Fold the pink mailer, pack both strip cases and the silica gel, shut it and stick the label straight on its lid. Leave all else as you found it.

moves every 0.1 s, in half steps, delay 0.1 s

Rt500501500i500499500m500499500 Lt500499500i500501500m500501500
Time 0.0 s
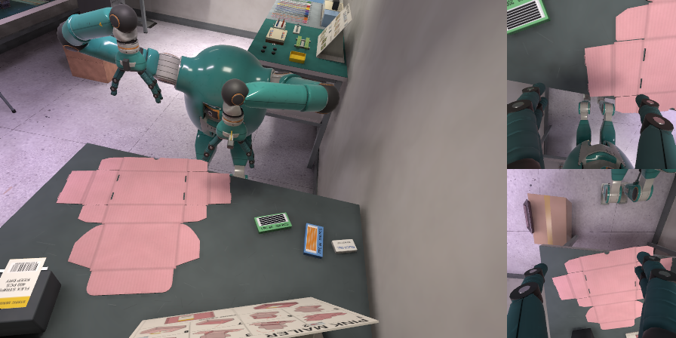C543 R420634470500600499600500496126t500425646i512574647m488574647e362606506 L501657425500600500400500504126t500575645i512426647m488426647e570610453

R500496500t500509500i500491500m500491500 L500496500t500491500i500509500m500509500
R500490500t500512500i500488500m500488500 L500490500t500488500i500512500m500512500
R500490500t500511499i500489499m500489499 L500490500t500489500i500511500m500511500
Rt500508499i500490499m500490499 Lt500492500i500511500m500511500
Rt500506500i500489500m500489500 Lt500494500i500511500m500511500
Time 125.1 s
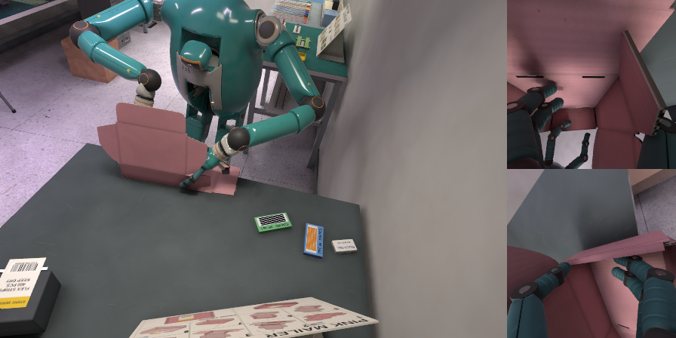C543 R419670443478585452539553575061t500460646i512539646m488538647e369608510 L466683430431572497494491401088t500551645i512443645m488450647e569631472

Ri500486498 Lt500499501
R486506497 Lm500499500
R485514495501496504500i500486498 Lt500499500i500507502
R485520495
R483524496 Lt500498500i500508502
R483526496
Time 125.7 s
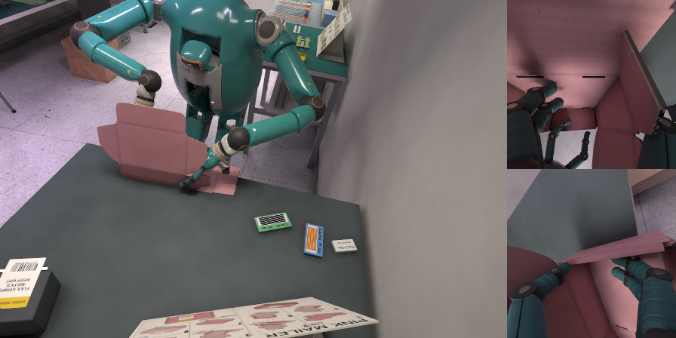C543 R420671443478585452538552576059t500460646i512536645m488538647e370608510 L466683430430572497495491401089t500552646i512443645m488450647e569631472

R481526496i500492500
R481526496i500494501 Lt500497500m500501500
R480526497t500502500i500496502
R480526497t500503500i500498502
R480526497t500504500i500500502
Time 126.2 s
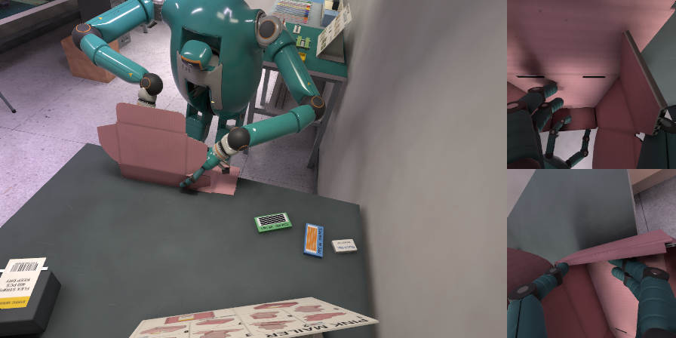C543 R420673443478584451538554575059t500458645i512531645m488538647e370610510 L466683430430572497494491401088t500552645i512444645m488450647e568631472

R481526496503504503500t500505500i500502502
R485524495503510503500i500503501 Lt500498500
R490524495505512502500t500506500i500504501 Lm500499499
R492524497506514500500t500506501i500504501 Lt500499500i500506501
R493524498i500505501 Lm500499500
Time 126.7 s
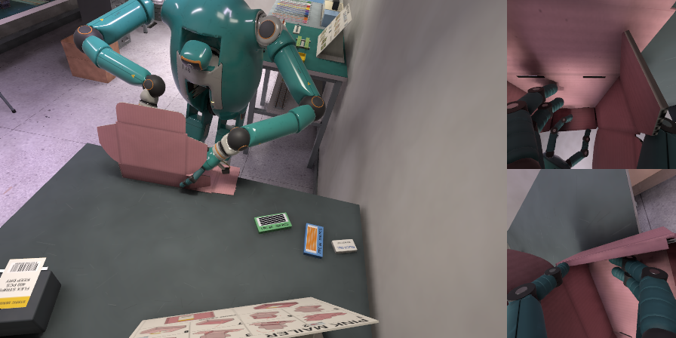C543 R420674443474583451541556572059t500459645i512533647m488538647e372611509 L466683430431572498494491401088t500552645i512444645m488451647e568631472

R491522499i500504500
Rt500507501i500502499
Rt500508501i500501499 Lt500499500m500499500
hold
R487520501504500500500
R485518501499496503500t500508501 Li500505502
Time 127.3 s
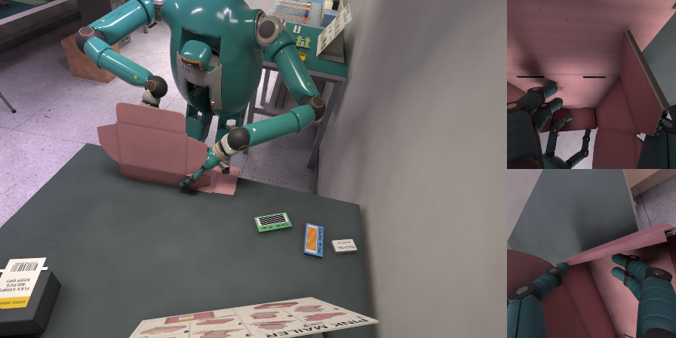C543 R421674443472583451543556571061t500459645i512538647m488538647e374611508 L466683430430572497494491401090t500553645i512444645m488449647e569631472

R484516502495490504500
R482514503495488504500t500507501
R477514502499490503500
R475514503501492504500 Li500506502
R474514504503494503500
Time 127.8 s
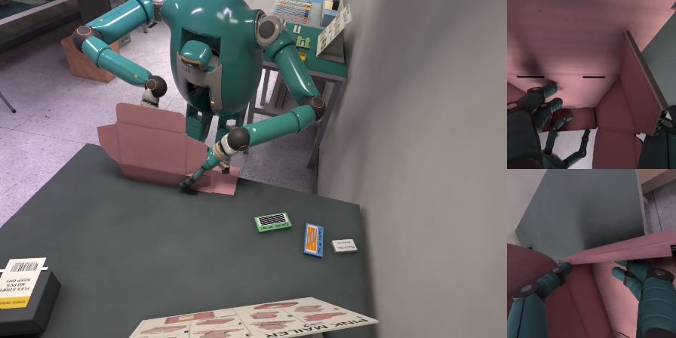C543 R420673443475578443535562570059t500463646i512539646m488538647e370611510 L466683430430572497495491401090t500553645i512443645m488449647e569631472

Rt500503500 Lt500498501i500507502m500501500
R475518503t500502499i500498501
R475524503t500501499i500497501 Lt500497500i500508502m500502500
R475528503t500501499 Lt500496500
R475532501t500501499 Li500509502m500502500
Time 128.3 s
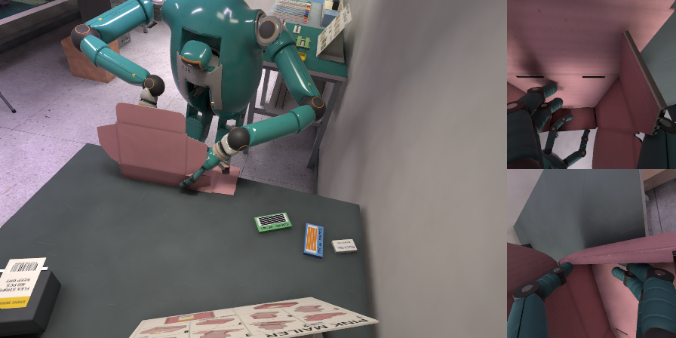C543 R420674443477578442534562571058t500463646i512539646m488538647e369611511 L466683430430572497495491401089t500552646i512443645m488450647e569631472

R475532501505502507500i500498501 Lm500501500
R475532501504504505500i500499501 Lt500498500i500508501
R474530499504504505500 Lt500499500i500507501m500499500
Ri500501501 Lt500499500
R474528499506504504500 Lt500499500i500506502m500498500
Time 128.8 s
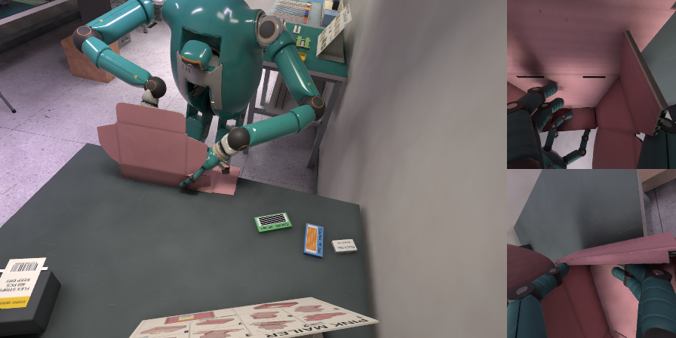C543 R420675443476578442533563570061t500458645i512536646m488538647e370612511 L466683430430572497494491401088t500552645i512444645m488451647e568631472

Rt500507501i500502502
hold
Rt500508501i500503502 Lt500499500
Ri500503501
R471530498t500509500i500504501
R472534500507504502500
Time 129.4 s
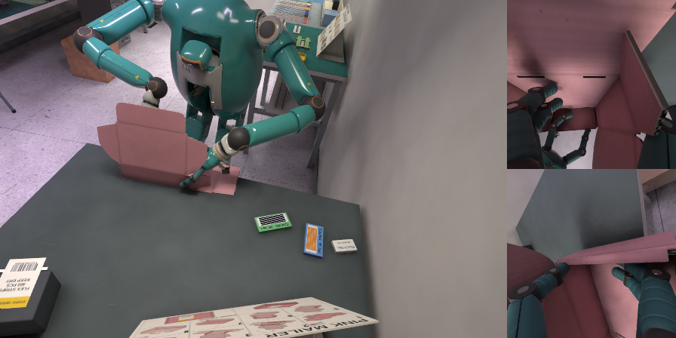C543 R420675443475577442533564570061t500459646i512536647m488538647e370612511 L466683431430572497494491401090t500553645i512444645m488449647e568631472

R472538500t500509500
R472542500
R472542500509506501500i500503500
R472544500t500510500i500504500
R474544499t500511500
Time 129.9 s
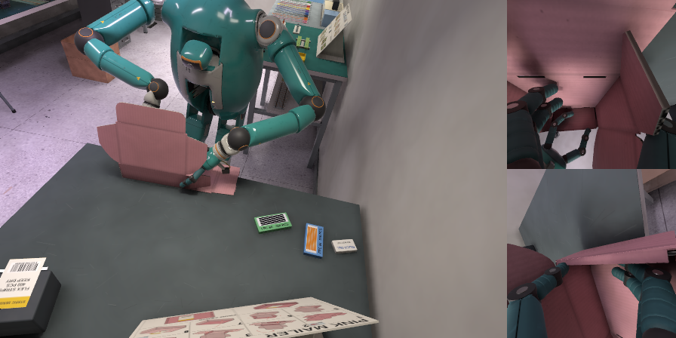C543 R420675443473575440533566568063t500458645i512538647m488538647e371613511 L466683431430572497494491401090t500554645i512444645m488449647e568631472

Rt500506501i500499500m500498500
R476540498514504497500t500508500i500495499m500495499
R478540498
R479538495514506497500t500510500
R480536497514508497500i500497500
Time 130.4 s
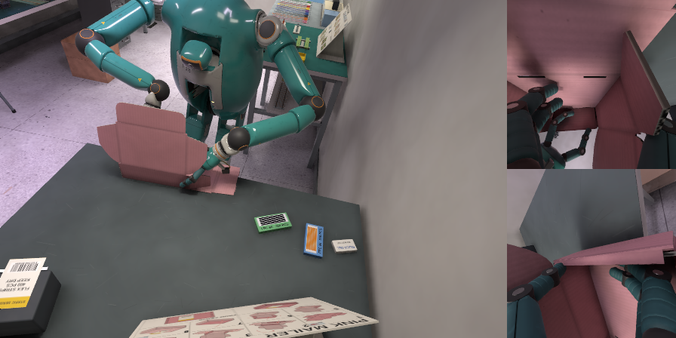C543 R421676443473575440533566567064t500454644i512536646m488534646e372614510 L466683431430572497494491401090t500554645i512444645m488449647e568631472

hold
R479534495
hold
hold
R476526498513498495500
R471518502513492495500t500509501i500501500m500502500 Lt500493501i500509502m500504501
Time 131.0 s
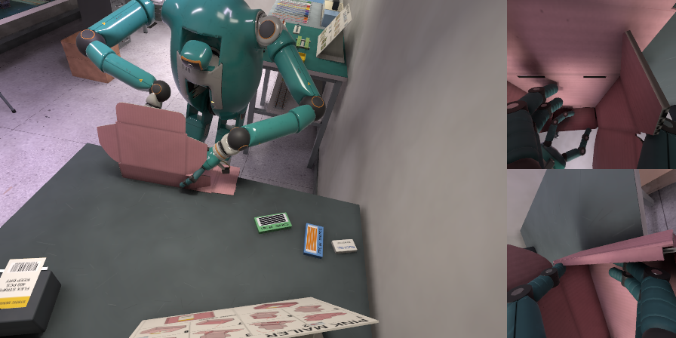C543 R421677443471575440533566567063t500454644i512534646m488533646e372614510 L466683431430572497494491401090t500554645i512444645m488449647e568631472

R471510502510494498500t500504502i500507501m500507501 Lt500485500i500515501m500510500
R473504502505498502500t500499501i500510500m500512500 Lt500477499i500522501m500516500
R473500502501502504500t500497501i500510500m500511500 Lt500477498i500524501m500514499
R473498502500504504500t500495501i500510500 Lt500481499i500524501
R479500502498504505500i500507499 Lt500490499i500518501m500499500
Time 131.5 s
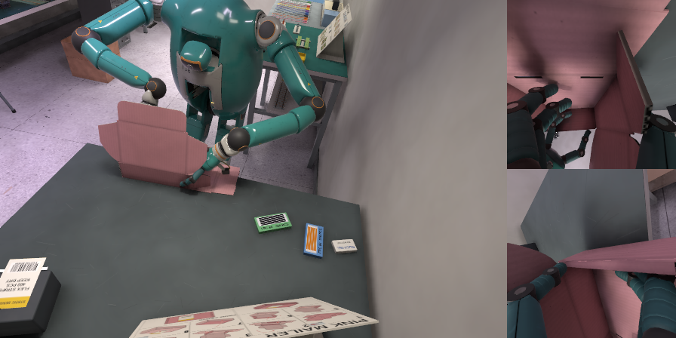C543 R419675443475574438531567567073t500454645i512543647m488544646e369612512 L466683430431572497494490401072t500544646i512446645m488465646e569631472

R479504502497504508500t500499500i500505500 L510528503t500495499i500512501m500493500
Ri500502500 Lt500498500i500509502m500491501
R480508503 Lt500499500i500507501m500492500
Ri500499500 Lt500501500i500505501m500494500
Li500504501m500495500
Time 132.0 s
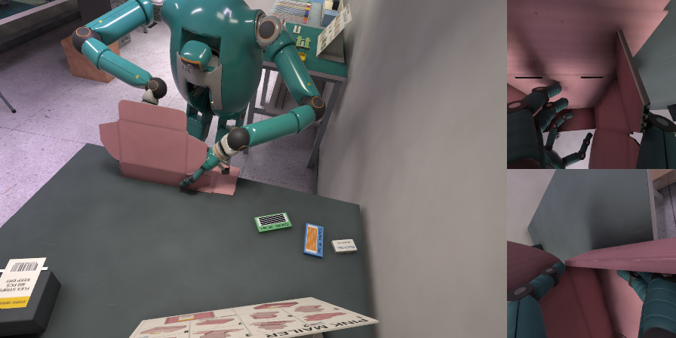C543 R418673442473572436532570564078t500452646i512550646m488546646e369613512 L466683430431572497494490401077t500547646i512449645m488457647e569631472

Ri500498500 Lt500501500
Ri500497501 Li500503501
R481512505 Lt500501500m500498500
R481518505i500496501 Li500502502
R480524503i500496500
R479530502i500497500 Lt500499500i500503502m500501500
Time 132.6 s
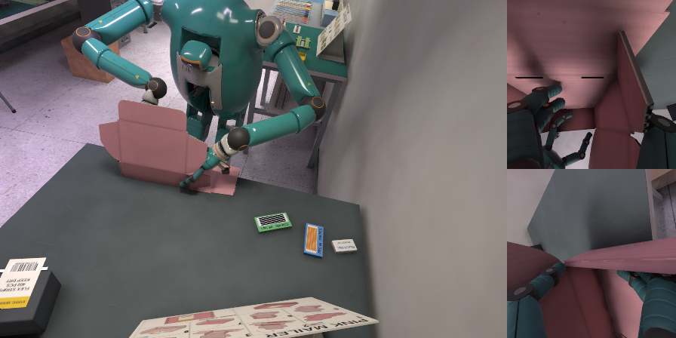C543 R418674442473572436533569564077t500453646i512548647m488546646e369613512 L466683430430572497494490401081t500549646i512450645m488452647e569631472

R479532502505498507500 Li500503501m500501500
R477532500i500500501
R477530500504500505500t500501500i500502502
R477528500506500504500
R478526500508500505500t500504500i500504502
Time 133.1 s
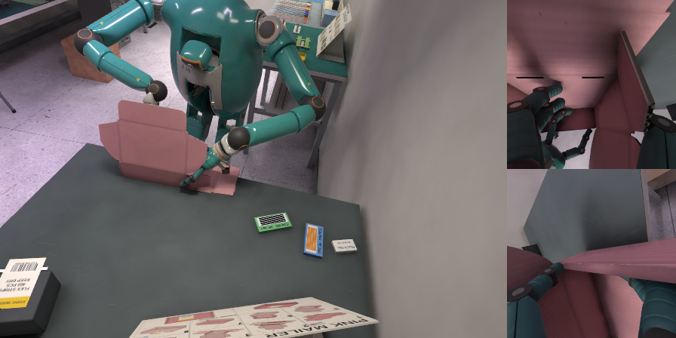C543 R419677443474573437532569565077t500450645i512543646m488546646e369614512 L466683430430572497494490401081t500549646i512451646m488453647e569631472

R480524499508500505500t500506500i500506501
R483524500510502503500t500507501i500507501
R485522499t500508501i500508501
R489522500511502502500t500509501i500508501
Rt500510501i500508500
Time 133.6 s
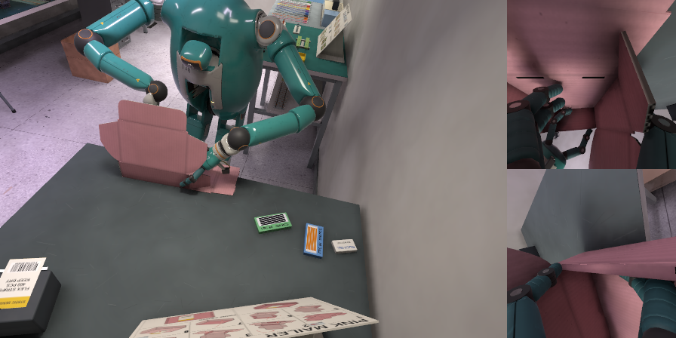C543 R419677443473574439533567566079t500448645i512543647m488546646e370614512 L466683430430572497494490401081t500550646i512451645m488453647e569631472

Rt500511501i500508500
Rt500511502
R489522500508500499500t500512502
R492520501t500507501i500500499m500495500
R494504502510508498500t500503500i500491499m500488500
R501486502513514495500t500502500i500490499m500488500
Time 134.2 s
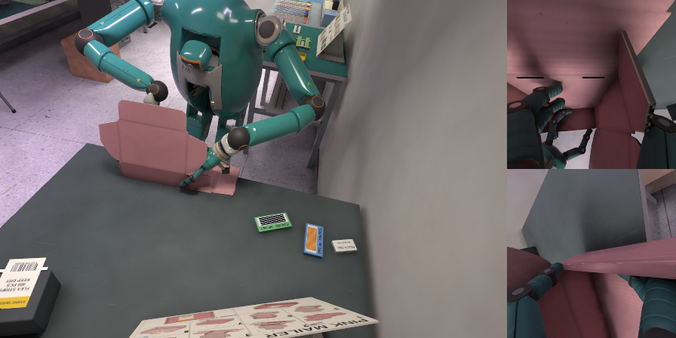C543 R419677443472574439533567567080t500449645i512547647m488545646e371614511 L466683430430572497494490401081t500550646i512451645m488453647e569631472

R505466502517516494500i500488500m500488500
R512452504517516487500i500488500m500488500
R519466506516530470500i500488500m500488500
R523484504516546451500i500488500m500495500
R526494505517554442500i500490500m500495500
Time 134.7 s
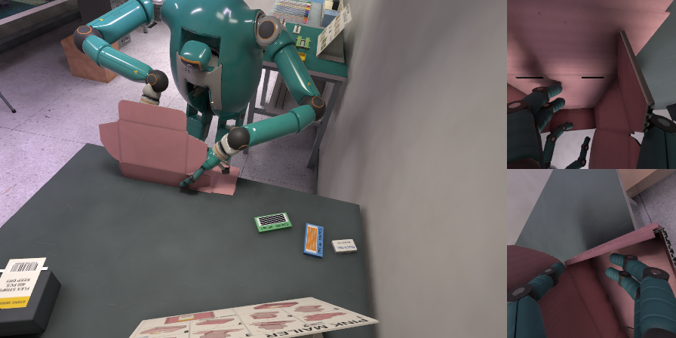C543 R421669445472584453552554566061t500451645i512532647m488527646e373611508 L466683430431572497494490401081t500549646i512450645m488453647e569631472

R527494503515556443500t500512500i500495499m500495499e495522510
R528494500515556443500t500505500i500497500m500498500
R528494496514554441500t500511500i500498500
R528496494514554441500t500512500
R527498492515556443500t500512500
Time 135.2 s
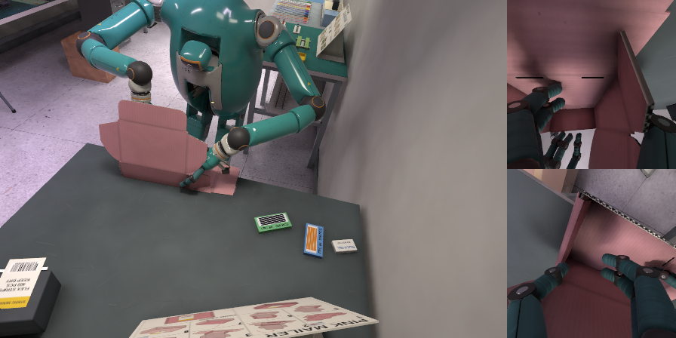C543 R429666446503596473595506532047t500459645i512523646m488522646e372617511 L466683430431572497494490401081t500549646i512450645m488453647e569631472

R529498491515556443500t500512500
R527502492512552448500t500507499i500494499m500494499
R521526488509532469500t500518494i500485495m500485495
R514554482507510491500t500502500i500501500m500500501
R512568481505498502500t500509498i500497499m500497499
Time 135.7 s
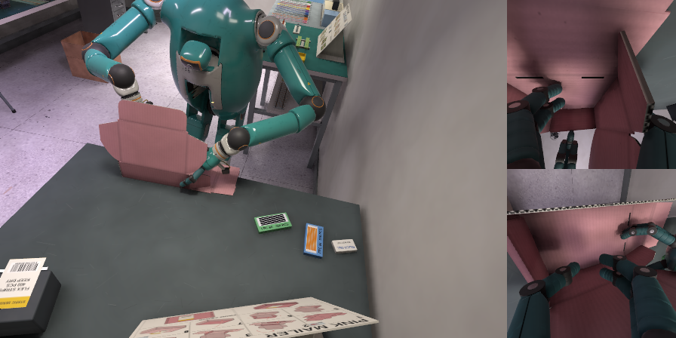C543 R436666444535590476591461486022t500477644i512516645m488516645e372628517 L466683430431572497494490401081t500549646i512450645m488453647e569631472

R510568481504498505500t500495503i500509503m500509503 L510524498
R505552485503498503500m500506501 L512510498494500496500
R503536492 L518492495494498496500
R502528495i500502500 L531478490492496497500
R503526497502498499500 L540464487t500501500i500499501m500499500
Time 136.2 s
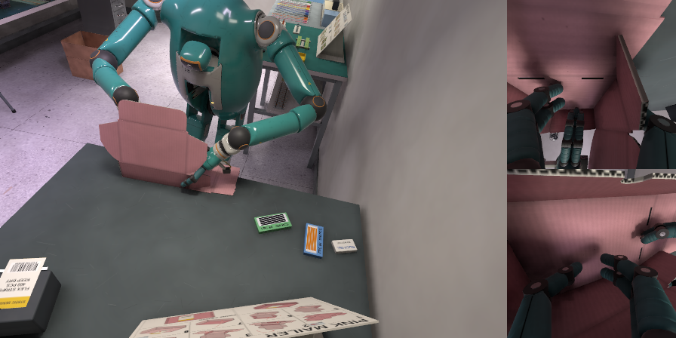C543 R438681440534592480592463485027t500477645i512521647m488521646e378632515 L468683430432573496495490401080t500549646i512452646m488453647e570630472

R500518500 L554468484t500502500i500498500m500498500
L564476478
L545488483
R503514501t500496502 L517498494
Rt500495502
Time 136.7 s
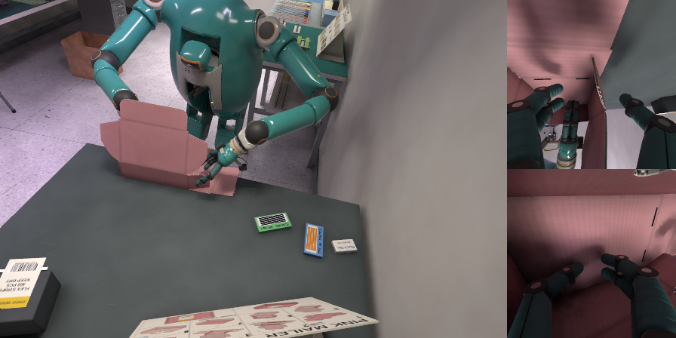C543 R438683439534592480592463486025t500480644i512522646m488522646e379633515 L481675425432573493496486401083t500550646i512451647m488451647e579623475

R499500498500500500500 L499500498
Rt500494502
Rt500494502
hold
hold
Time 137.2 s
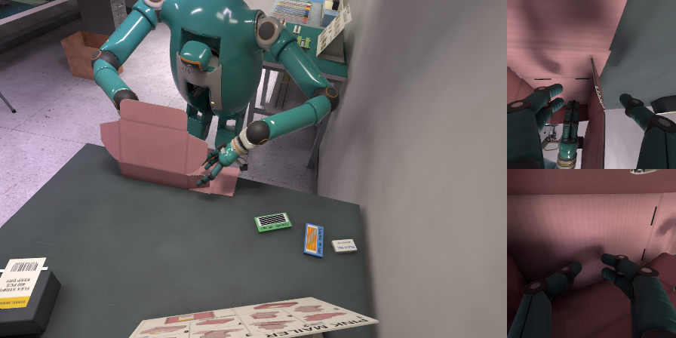C543 R438682439534592480592463486028t500477645i512522646m488522646e379632514 L481674425432573493496487401083t500551646i512451647m488451647e579623475

R499514503502500499500 L539500483
R501520504 L571498467
R502520506502500499500 L557498474
R504520505
Rt500494502 L501504497
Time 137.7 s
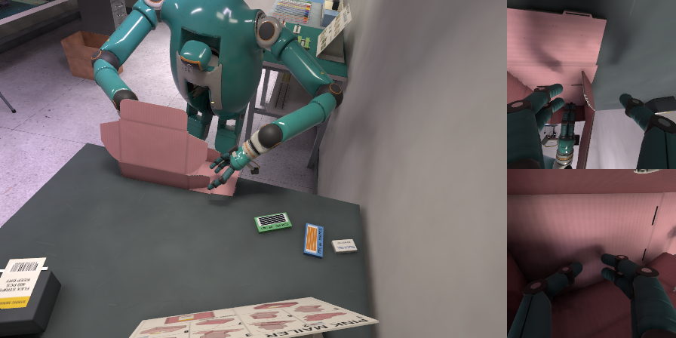C543 R438682439534592480592463486026t500478645i512522646m488522646e379632515 L491674421432573493496487401083t500551646i512451647m488451647e582621477

hold
R506518504503500497500t500492503 L503502497504498500500t500495500i500504500m500503500
R504518500511496496500 L509504490514486503500t500487500i500512500m500511500
R504520499519494495500t500491503 L514506482526474505500i500512500m500511500
R506520498526492494500 L517508476533468507500i500512500m500511500
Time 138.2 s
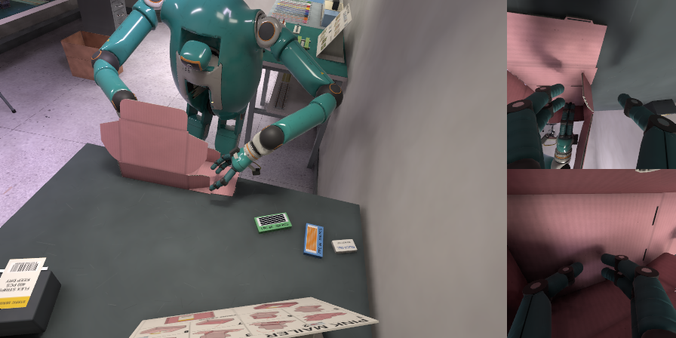C543 R438683439535592483592463486025t500479644i512522646m488522646e380632514 L492674420432573493500491400074t500546646i512455647m488454647e582621477

R506520500528490494500t500490504 L517508477533466509500t500492500i500512500m500512500
R504518500526490494500 L517508477533466509500t500489500i500512500m500512500
R505518502523490493500t500489504 L517508478533466507500t500488500i500512500m500512500
R505520502521492494500 L514506480533466507500t500488500i500512500m500513500
R506520504519492495500t500488504 L511506483533466507500t500487500i500512500m500513500
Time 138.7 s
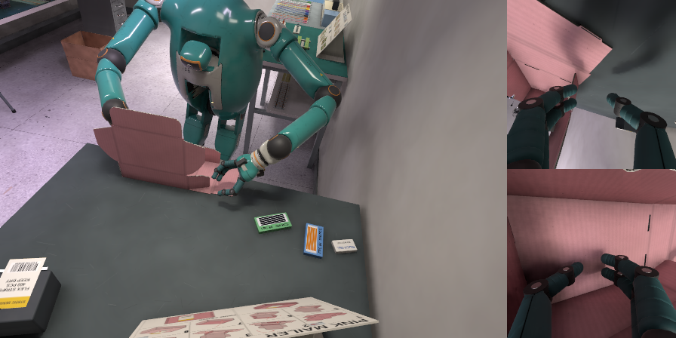C543 R438683438538592505592463485026t500479645i512522646m488522646e390626505 L496676414429570494530522407040t500529646i512473647m488472647e581623477

L504506488533468507500t500495499i500503499m500504499e499496496
Rt500487504 L499506492533468507500t500485495i500511497m500512496e499494496
R507520508504500499500 L497504493533466507500t500496499i500503499m500504499
Rt500487504 L498504494533466507500t500488496i500510497m500510497
R505522509t500486503 L500506494533468507500t500503503i500498502m500498502
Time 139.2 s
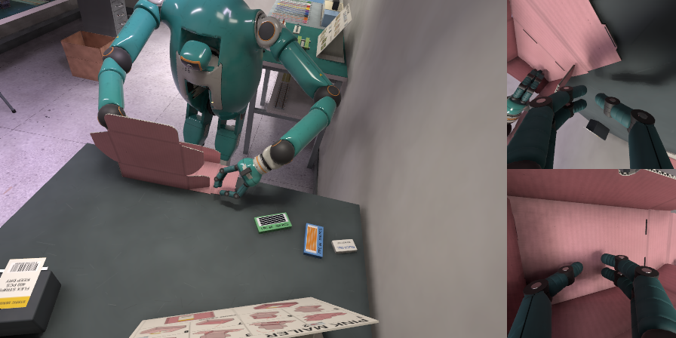C543 R438683437539591514592463486026t500479645i512522646m488522646e397622501 L497677412427568492554550432009t500513643i512487645m488487645e581622477

R505522509503500497500 L498506494533468509500t500496499i500503499m500503499
L495504493533466509500t500506503i500496502m500496502
L498504494533466507500
L498504494533468507500
L496504495531470508500
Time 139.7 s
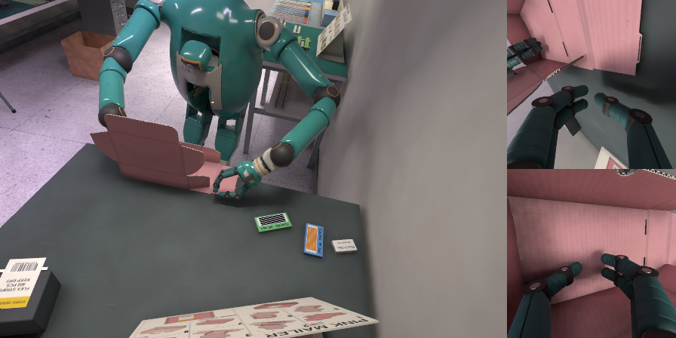C543 R438683437539591514592463486027t500477645i512522646m488522646e397622501 L496679410425566489565569469010t500514645i512486646m488487646e580623477

Rt500488504 L485504499519480504500t500501500m500499500
L474502506e495494493
L471504509e495496491
L471504509e493500494
L469504510e491504493
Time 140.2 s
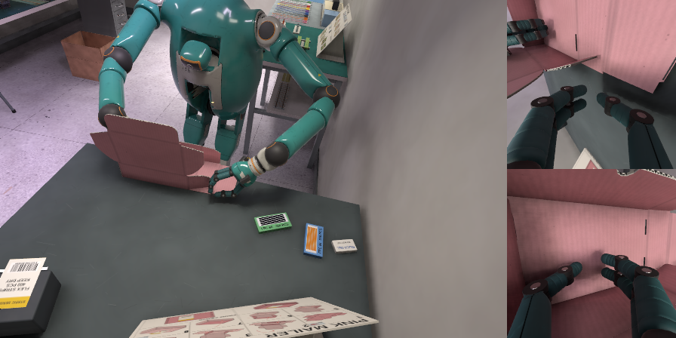C543 R438682437539591514592463486027t500478645i512522646m488522646e397622501 L492680411425565488566574489014t500516646i512485646m488485646e579622475

L472500506e491502493
Rt500488503 L482504505e494502496
Le497500499
hold
hold
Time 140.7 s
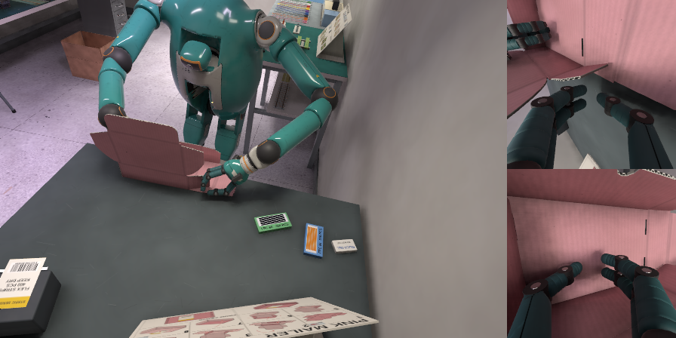C543 R438682437538591514592463486027t500478645i512522646m488522646e397622501 L486680413425565488566574489014t500516646i512485646m488485646e578623474

Rt500489503
hold
hold
L501500497
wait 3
L502500529500498496500
Rt500489503 L502500561498498490500
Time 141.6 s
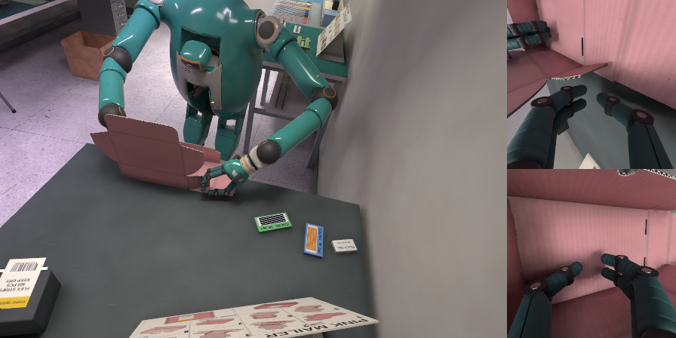C543 R438683437538591514592463486027t500478645i512522646m488522646e397622501 L486680413425565487567574489014t500516646i512485646m488485646e578623474

L489500573497500482500
L473498568498500477500
L450496555497500475500
L437498543497500475500
L436498522498500477500
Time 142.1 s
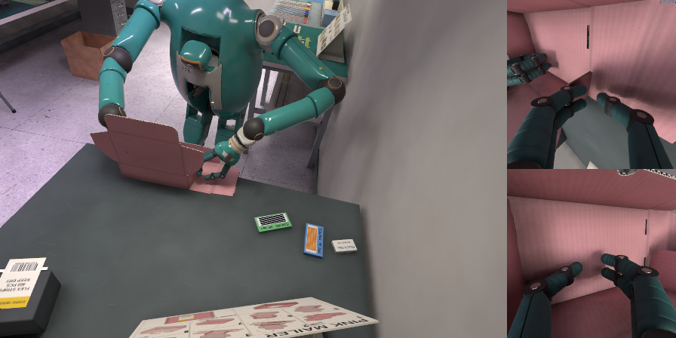C543 R438683437538591514592463486027t500478645i512522646m488522646e397622501 L480679430439577485579560487014t500516646i512485646m488485646e581614473

L442496505498500479500
L450498493499500487500
L458500484
Rt500490503 L469502480m500499501
L478500483m500498501
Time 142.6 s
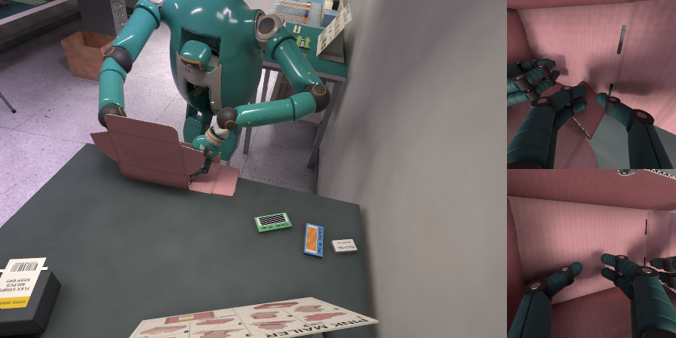C543 R438683437538591514592463486027t500478645i512522646m488522646e397622501 L467679431448584484585550487014t500516646i512485646m488486646e567617464

L489500489
L501502497
L524502512
L547502523499500503500m500498500
L571504513501500513500
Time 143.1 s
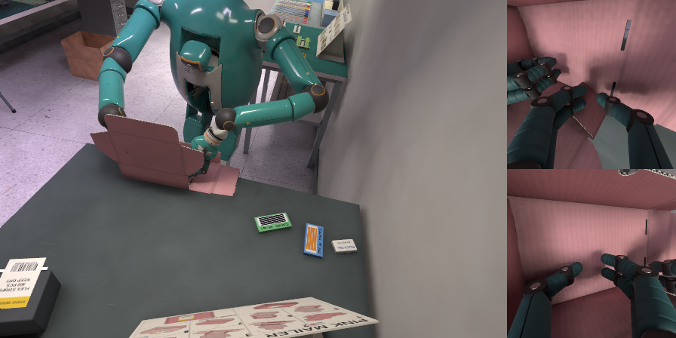C543 R438683437539591514592463486026t500478645i512522646m488522646e397622501 L468679430448584484585550487014t500516646i512485646m488485647e566617464

L584506500507502523500
Rt500489503 L586504508519510521500m500501500e570482548
L583498526528520513500e550488541
L578496543531524508500
L577496550528524506500
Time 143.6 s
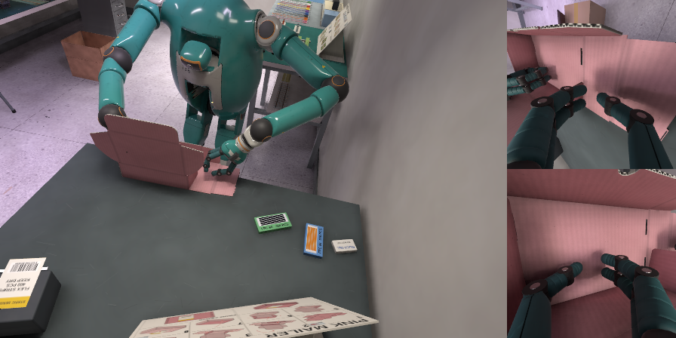C543 R438683437539591514592463486027t500478645i512522646m488522646e397622501 L489679436436577501576564488014t500516646i512485646m488485647e584613475

L571502563519516506500
L562502573
L539506586
L511510590502502499500
Rt500490504 L465508565e502494499
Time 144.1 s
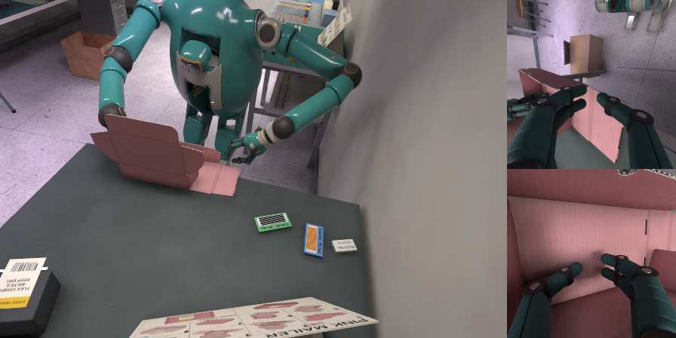C543 R438683437539591514592463486027t500478644i512522646m488522646e397622501 L504679456434574515573567489014t500516646i512485646m488485647e596606487

L428504530
L436502507
L472500500
hold
L502500499
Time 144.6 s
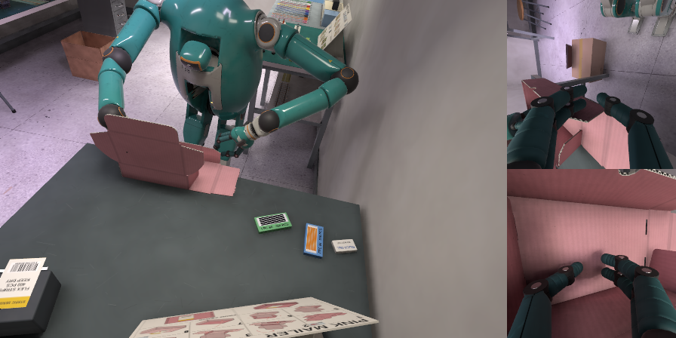C543 R438683437539591514592463486026t500479645i512522646m488522646e396622501 L493680462435574516573567488014t500516646i512485646m488485647e593608484

Rt500489503
hold
Rt500488503 L501500491
L501500474
L499498458
L493498449500500496500
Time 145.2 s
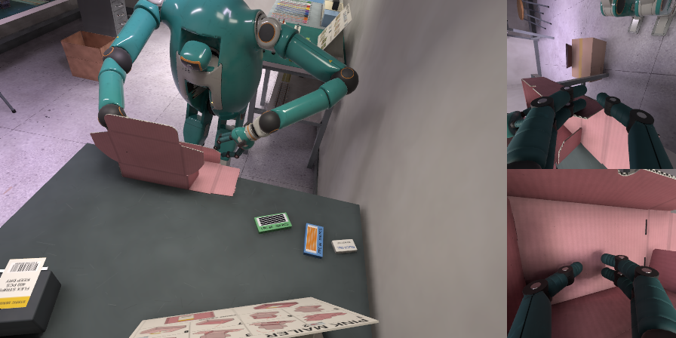C543 R438683437539591514592463486027t500478645i512522646m488522646e397622501 L493680460435574515573567488014t500516646i512485646m488485647e593609484

L483500444498500490500
L465498441497500486500
L448498447496500484500
L435498465498500484500
L432498485498500484500
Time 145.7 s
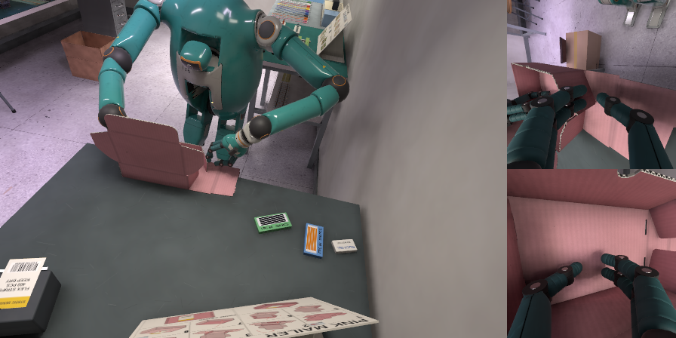C543 R438683437538591514592463486027t500478645i512522646m488522646e397622501 L486679446442580515579560487014t500516646i512485646m488486647e583613474

L438498500496498484500
L447498512498498488500e451498467
L455500523500500494500
L465500526
L478502526
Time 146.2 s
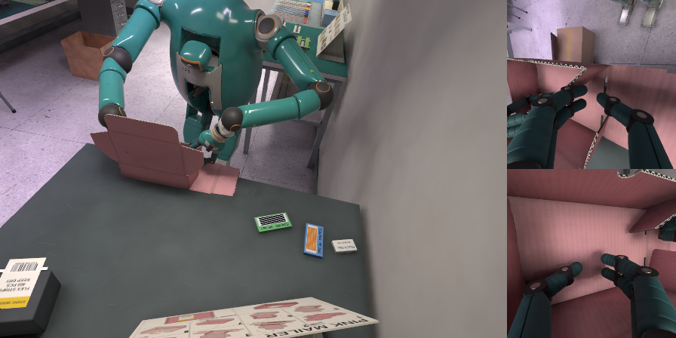C543 R438683437539591514592463486027t500478645i512522646m488522646e397622501 L471678447451586513585550486014t500516646i512486646m488485647e569615465

L486502520i500498501
hold
Rt500489503 L504500494
L523500472
L547502461501500502500i500499500
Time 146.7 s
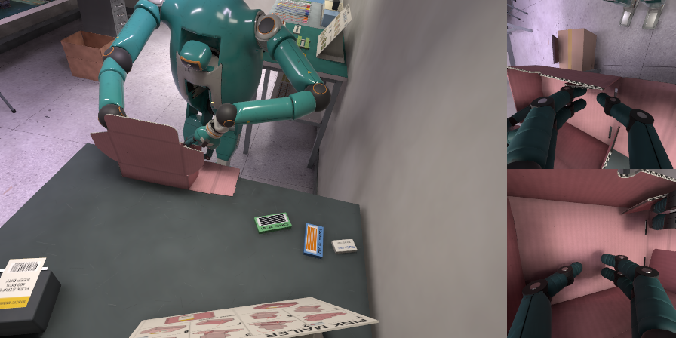C543 R438683437539591514592463486027t500478645i512522646m488522646e397622501 L468679450451586513585550486014t500516646i512485647m488485647e567616464

L569504467502500510500
Rt500489504 L568504481501500515500
L540502491502500510500i500501500
hold
L499502498500500500500
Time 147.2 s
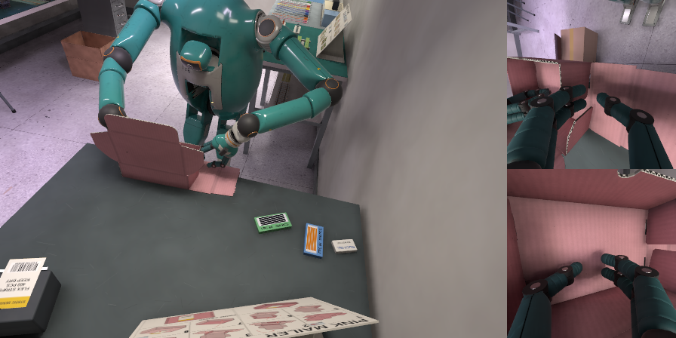C543 R438683437538591514592463486027t500478645i512522646m488522646e397622501 L482679444445582514581557487015t500516646i512484647m488485647e578614470

hold
hold
L542482503501498502500t500506500i500494500m500493500
L582466507500496504500t500513500i500487500m500487500
Rt500488503 L597480512498486518500m500488500
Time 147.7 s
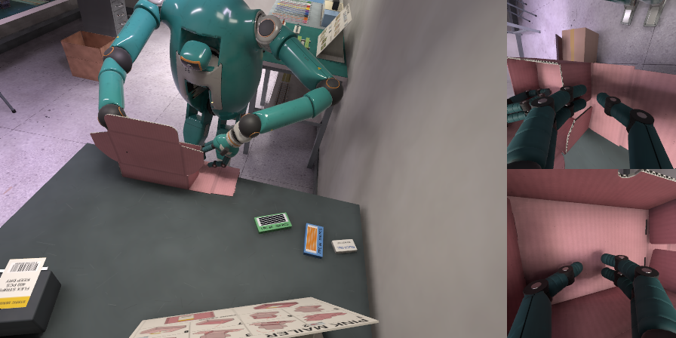C543 R438683437539591514592463486026t500479645i512522646m488522646e397622501 L485678444444582514581557487017t500517646i512484647m488484647e580612472

L593510518499474530500e581452585
L588524518498470533500
L580522514497470531500
L576522514498472529500e544498575
L571534512497476527500
